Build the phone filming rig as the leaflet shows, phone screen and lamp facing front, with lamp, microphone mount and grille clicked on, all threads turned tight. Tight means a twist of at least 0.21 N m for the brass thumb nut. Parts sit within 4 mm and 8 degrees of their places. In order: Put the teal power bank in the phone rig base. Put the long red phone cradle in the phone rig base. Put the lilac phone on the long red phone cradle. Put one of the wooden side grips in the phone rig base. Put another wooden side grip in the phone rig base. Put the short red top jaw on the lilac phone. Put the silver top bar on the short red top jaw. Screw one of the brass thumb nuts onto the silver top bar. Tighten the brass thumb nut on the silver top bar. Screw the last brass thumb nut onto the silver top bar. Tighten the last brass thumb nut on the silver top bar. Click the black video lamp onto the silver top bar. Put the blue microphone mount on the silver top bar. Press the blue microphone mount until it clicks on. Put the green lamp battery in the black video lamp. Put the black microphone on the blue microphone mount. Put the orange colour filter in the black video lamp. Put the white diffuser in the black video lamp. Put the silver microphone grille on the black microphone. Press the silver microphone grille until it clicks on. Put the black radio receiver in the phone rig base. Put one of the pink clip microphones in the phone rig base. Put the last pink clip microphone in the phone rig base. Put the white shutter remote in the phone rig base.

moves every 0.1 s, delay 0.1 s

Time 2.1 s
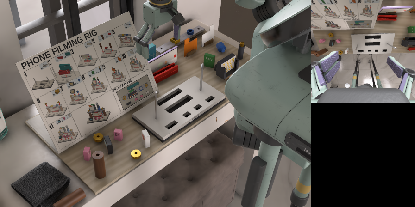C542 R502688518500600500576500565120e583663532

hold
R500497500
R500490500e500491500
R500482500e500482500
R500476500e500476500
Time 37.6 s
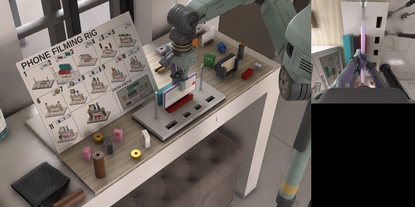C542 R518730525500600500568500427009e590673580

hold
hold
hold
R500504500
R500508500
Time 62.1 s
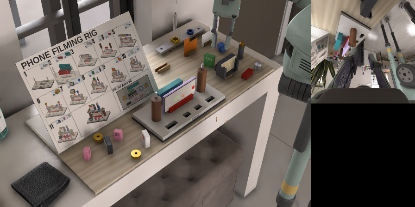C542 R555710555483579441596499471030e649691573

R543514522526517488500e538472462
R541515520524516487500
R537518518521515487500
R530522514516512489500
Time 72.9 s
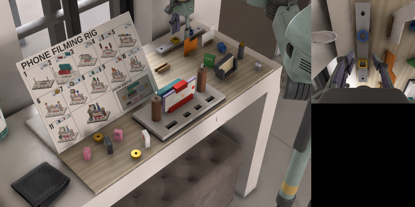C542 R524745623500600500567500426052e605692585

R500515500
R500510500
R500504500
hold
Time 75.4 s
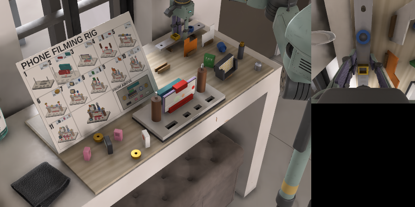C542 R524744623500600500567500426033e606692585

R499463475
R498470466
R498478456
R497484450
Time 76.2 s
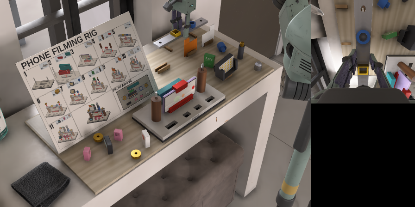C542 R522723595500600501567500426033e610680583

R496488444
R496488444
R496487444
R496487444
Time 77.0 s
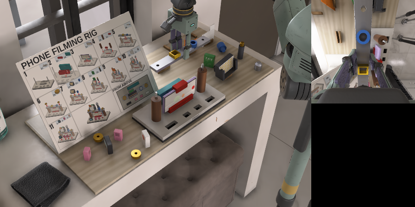C542 R520713546500600501567500426033e601670580

R497496454
R497503463
R498513478
R499518491
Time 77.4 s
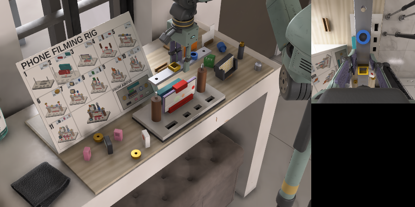C542 R519712527500600501567500426033e593664577

R500513499
hold
hold
hold
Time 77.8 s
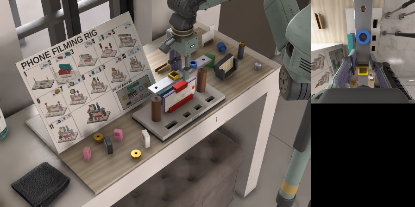C542 R518717525500600500567500426033e591666577

R500501500
R500503501
R500506501
R500508501
R500510500
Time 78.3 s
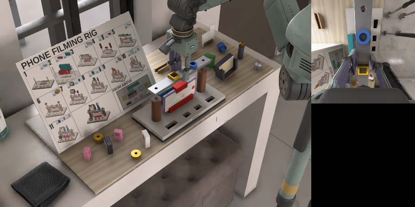C542 R518718525500600500567500426033e591666578

R500511500
hold
R500502500
hold
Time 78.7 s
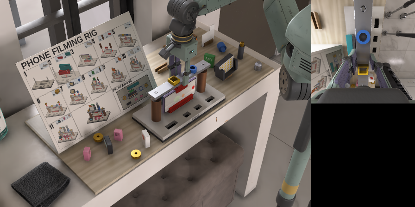C542 R518722526500600500567500426033e591668578

hold
R500501499
R500503499
R500507499
R500510500
R500508500499500500500
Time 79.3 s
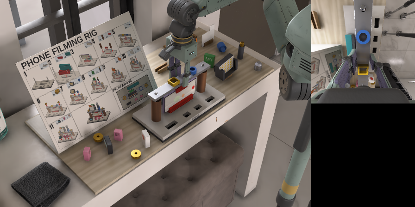C542 R518724525500600500567500426033e591668578

hold
hold
R500501500500500501511
hold
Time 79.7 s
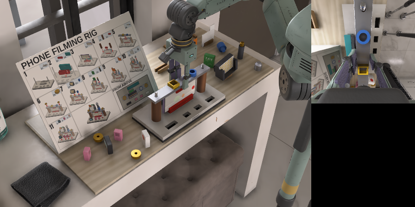C542 R518726525501600499567499426033e591669579

hold
hold
hold
hold
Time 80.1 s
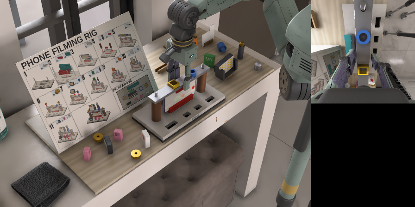C542 R518726525500600499567500426045e591670579

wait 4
R499488500
R499476499500498499500
R496471494500491500500
R493476488500483500504
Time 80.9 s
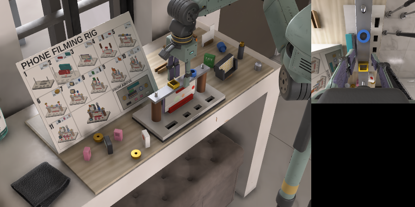C542 R518721525500600499568499427045e591668578

R489483483500476500500
R486491480500472500500
R485497478500468500500
R485500477500467500500
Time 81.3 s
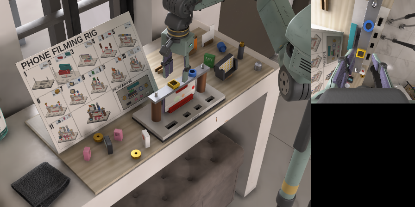C542 R514714519500600499587500451049e583667576

R485502476500466500500
R484503475500465500500
R483503474500464500500
R483503474500465501500
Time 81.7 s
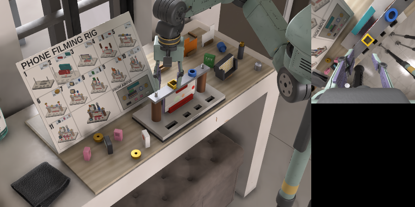C542 R508714509501600499600499498049e569671573

R484503475500465501500
R484503475500464501500
R483504474500464500500e474501482
R483504475500464500500e479493481
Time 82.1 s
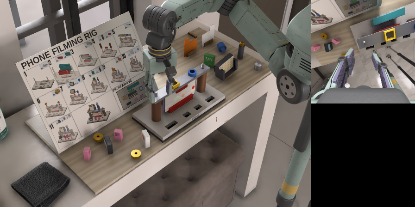C542 R501715498500600500588500547049e555676567

R484503475500464501500
R484502475500464501500
R484504475500465500500
R484505475500466500500
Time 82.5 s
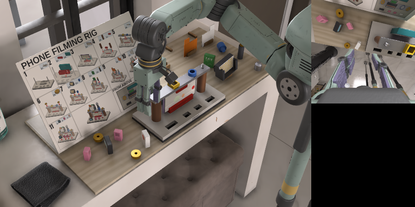C542 R495717489500600500559500581049e546675559

R485507476499467501500e484496482
R486509479499470501500e488494484
R488513482500473501500
R489517484500476500500
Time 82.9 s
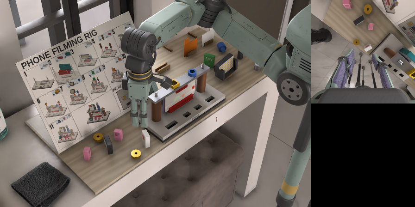C542 R488719478500600500511500599049e538676551

R491522487500481500500
R494526490499486500500
R497533494499492501500
R498537497500496501500
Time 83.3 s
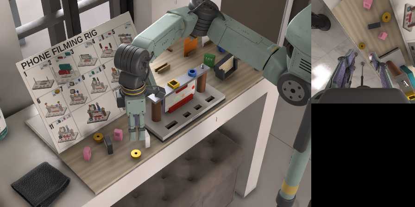C542 R484727473501600500484500599049e533681547

R499536500
R500531500
R501518500
R500507500
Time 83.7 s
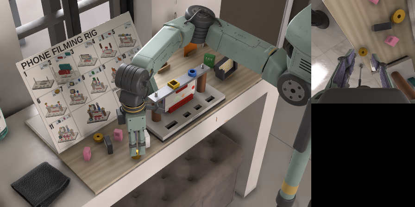C542 R484741472500600500478500598049e532688548

hold
hold
R500506500
R500513500
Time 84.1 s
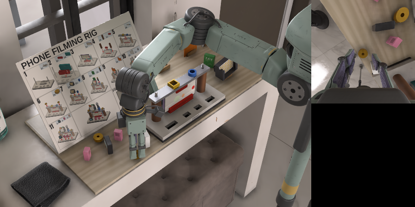C542 R484744472500600500479500598049e532689548

R500518500
R500517500
R501511500
hold
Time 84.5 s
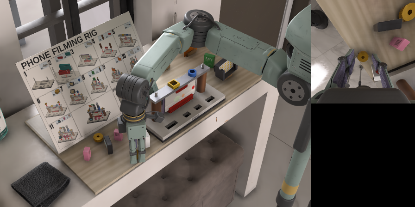C542 R484751472500600500479500598049e531692549

hold
R499499500500500500471
hold
hold
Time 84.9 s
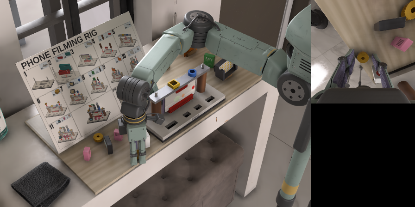C542 R484752472500600500479500598047e531693549

hold
hold
hold
hold
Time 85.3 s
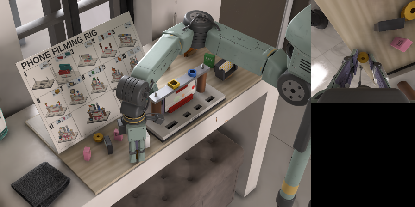C542 R484751472500600500479500598028e531693549

hold
hold
hold
R501484501
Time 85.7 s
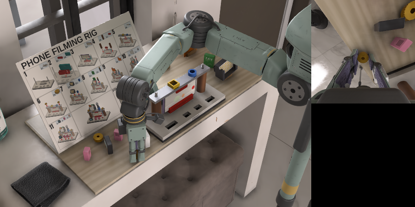C542 R484751472500600500479500598028e531693549

R502468505
R506459513
R510458522
R513460531
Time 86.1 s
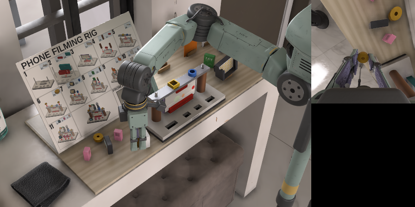C542 R485739476499600500479500598028e533688550

R515462536
R517463539
R518463540
R518465540e536474520
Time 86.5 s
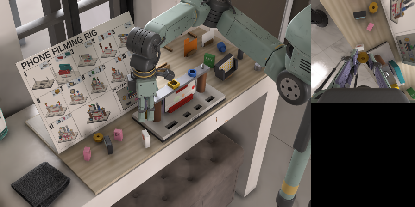C542 R492723490499600500479500598028e544681560

R516468539e536475518
R514477534e530485515
R512488527
R507504516
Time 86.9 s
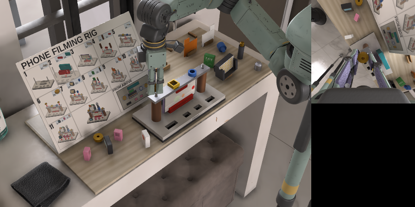C542 R498712505499600500479500598028e558673568

R503514506
R500514500
hold
hold
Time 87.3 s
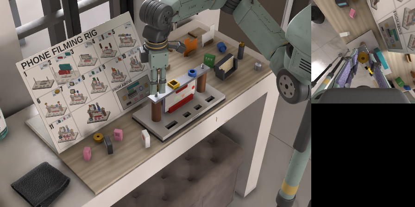C542 R499715508500600500479500598028e561675570

hold
R499501500
R499503500
R499506500
R500508500
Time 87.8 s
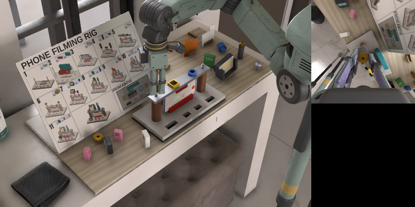C542 R499716508500600500479500598028e561675570

R500510500
R500510500
R500507500
hold
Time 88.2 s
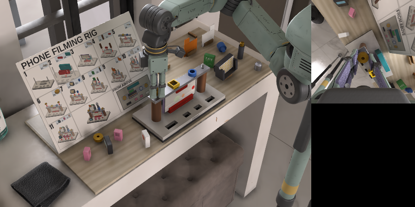C542 R499720508500600500479500598028e561677571

R500501500
hold
R500501500500504500500
R500501500500524500500
R500500500500547500500
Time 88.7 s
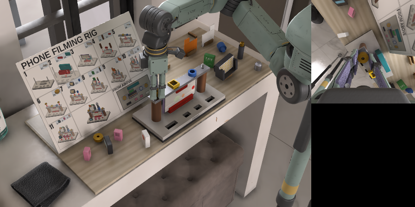C542 R499720508500600500480500598027e561677571

R500500500500560500500
R500500500500564500500
R500500500500563500500e505488498
R500500500500562500500e502496499
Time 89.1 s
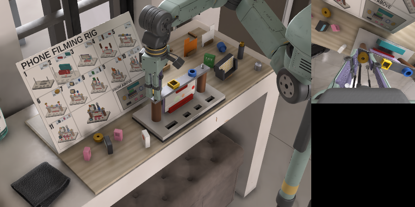C542 R499720508500600500553500585027e564670570

R499500500500562501500e500501500
R499500500500563501500e501498499
R499500500500564500500e500499500
R499500500500563500500e499502501
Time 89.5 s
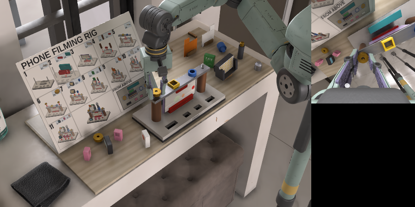C542 R499720508500600500599500513027e564669569

R499500500500564500500e500500500
R499500500500562500500e500500500
R499500500500563500500e501498499
R499500500500562500500e498503500
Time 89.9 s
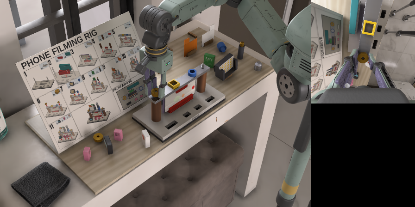C542 R499720508500600500572499431027e564669570

R499500500500562500500e500500500
R499500500500563500500e498504501
R499500501501563500500e500498499
R499500501500563500500e499500499
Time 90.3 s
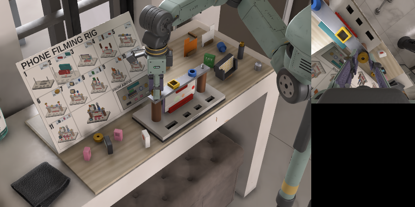C542 R499720508500600500493500400027e564669570

R499500501500562500500e500500500
R499500501501564500500e499500500
R499500501501562500500e499499499
R499500501500563500500e500498499
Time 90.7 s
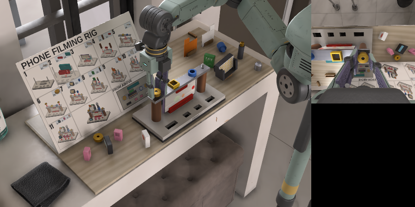C542 R499720508500600500418500443027e564669570

R499500501500563500500
R500500501500559500500e504487496
R500500501500538500500
hold
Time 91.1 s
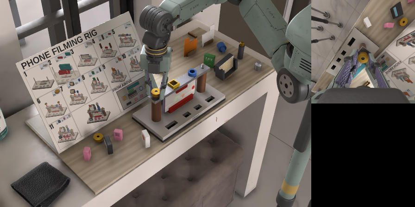C542 R499721508499600500403500526027e565666569

hold
hold
R500500501500500499511
R500500501500496500500
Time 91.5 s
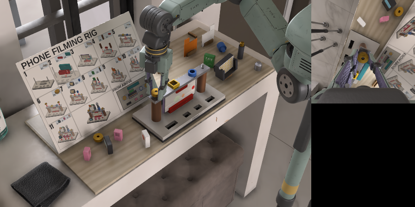C542 R499721508499600500408500538027e566665569

R500500500500477500500e495513503
R500500500500455500500
R500501499500443500500
R500500500500440500500
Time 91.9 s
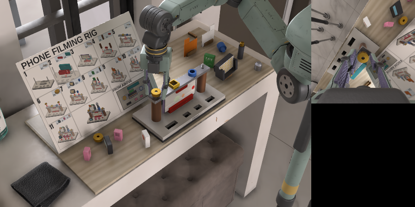C542 R499721508500600500400500509039e564669570

R500500499500442500500e490522503
R500500500500442500500e494512501
R500501500500441500500e498506501
R500500500501441500500e499504501
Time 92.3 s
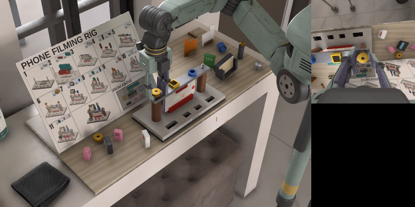C542 R499721508500600499427500432039e561677571

R500500500500441500500e500499500
R500500500500441500500e501498500
R500500500500441500500e502496500
R500500500500441500500
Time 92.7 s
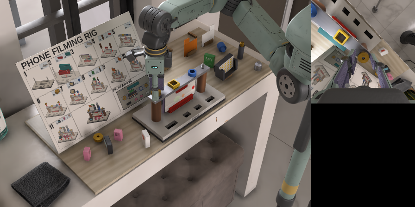C542 R499721508500600500502500400039e561677571

R500500500500440500500e501498500
R500500500500440500500
R500500500500442500500e501498500
R500500499500440500500e500500500
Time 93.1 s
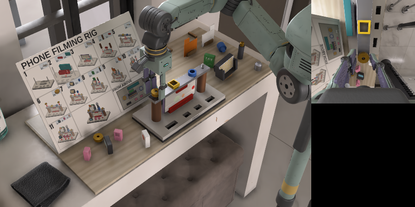C542 R499721508500600500575500434039e561678571

R500500500500440500500e502494499
R500500500500441500500e501499500
R500500501500441500500e499503500
R500500500500440500500e500500500
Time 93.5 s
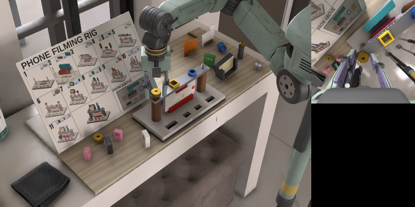C542 R499721508500600500599500512039e561677571

R500500500500441500500
R500500500500441500500e501498500
R500500500500442500500e500500500
R500500500500442500500e502494499
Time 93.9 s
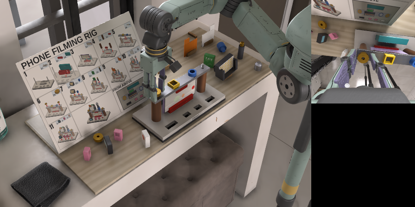C542 R499721508500600500557500582039e561678571

R500500500500440500500e499502500
R500500500500444500481
R500500500500464500500
R500501500500489500500
